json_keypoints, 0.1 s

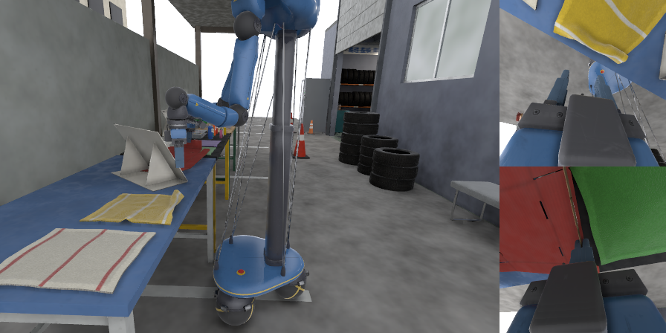R 466 -467 904, 3 10 -99, -23 -97 -11, 2. L 318 496 992, 0 0 -100, 26 -96 0, 50. Base. Camera 101 1431 1232, -4 -97 -26, -100 3 3
{"right": {"points": [462.0, -478.6, 1023.7, 468.2, -455.9, 905.5, 463.1, -477.2, 903.2]}, "left": {"points": [318.6, 495.5, 1112.0, 327.4, 461.9, 991.9, 308.7, 529.8, 992.1]}, "base": [0.0, 0.0, 0.000]}

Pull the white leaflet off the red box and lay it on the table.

{"right": {"points": [475.5, -474.7, 1024.3, 480.3, -452.5, 906.1, 476.6, -472.1, 903.9]}, "left": {"points": [318.4, 495.7, 1112.0, 327.2, 462.0, 991.8, 308.6, 530.0, 992.1]}}
